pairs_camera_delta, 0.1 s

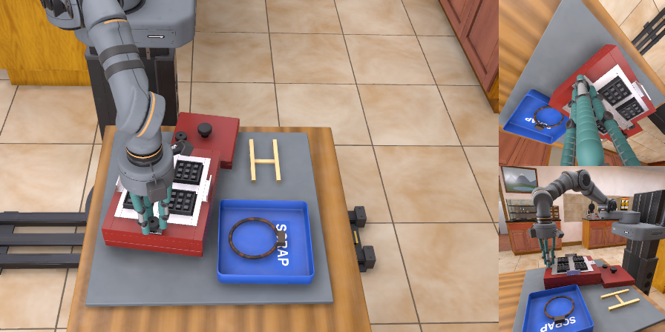R -197 114 1171, -5 68 73, -99 -11 3, 26. Base. Camera 1895, 5 -68 -73

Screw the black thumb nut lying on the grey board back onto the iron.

position x=-1 y=-1 z=+1 rotation rx=-1.7 ry=+19.0 rz=+19.7 grip=-9 | base forward=+0 left=+0 turn_left=+0.0
